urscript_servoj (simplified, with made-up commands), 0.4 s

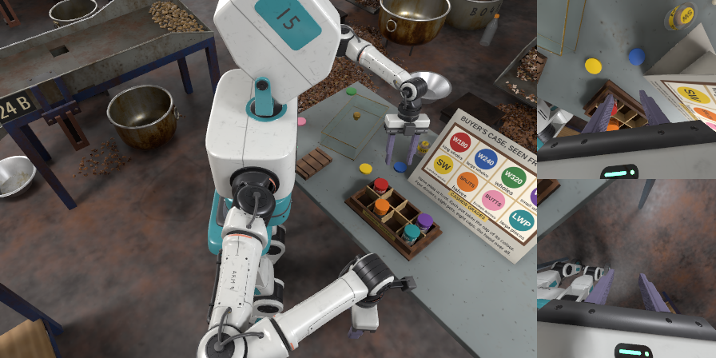R joints 75 97 -69 131 -84 94 34, 291 -400 179, 0 0 -100, 0 -100 0, 57. L joints 89 45 -95 93 -82 73 -41, 499 170 115, 1 -25 -97, 100 4 0, 60. Torso joints 399. Base. Camera 137 -712 1109, -6 62 -78, 100 6 -3
right: servoj([1.3153, 1.6965, -1.2046, 2.2804, -1.4692, 1.6365, 0.5962])
right: rq_move(141)
left: servoj([1.5506, 0.7816, -1.6626, 1.6272, -1.4234, 1.2698, -0.7215])
left: rq_move(135)
set_torso([0.399])
set_base([0.000, 0.000, 0.0000])

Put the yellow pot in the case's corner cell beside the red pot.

right: servoj([1.3141, 1.6946, -1.2056, 2.2794, -1.4715, 1.6365, 0.5967])
left: servoj([1.4959, 0.9428, -1.6064, 1.4747, -1.3510, 1.2187, -0.7967])
set_base([0.000, 0.000, 0.0002])
